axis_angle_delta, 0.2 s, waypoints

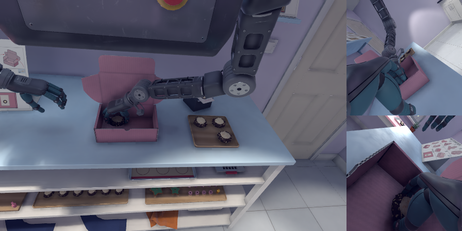R 291 58 19, 22 1 -98, 9 100 3, 61, tips 14 9 124, 24 84 125, 6 85 125, -10 43 56. L 218 274 153, 13 -32 -94, 6 95 -31, 62, tips 15 -8 125, 21 -86 126, 4 -86 125, -13 -86 122. Base. Camera -376 -10 624, 74 -21 -64, -16 -98 13

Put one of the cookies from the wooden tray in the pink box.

right position: 0.0 -0.1 -0.1; rotation: -0.91 -0.41 0.02 0.1; gripper: 4.7; thumb: 0.0 0.3 0.0; index: 0.0 -0.1 0.0; middle: 0.0 -0.2 0.0; ring: 0.0 0.0 0.0
left position: 0.0 0.0 0.0; gripper: 6.3; thumb: 0.0 0.0 0.0; index: 0.0 0.0 0.0; middle: 0.0 0.0 0.0; ring: 0.0 0.0 0.0
base: 0.0 0.0 0.0
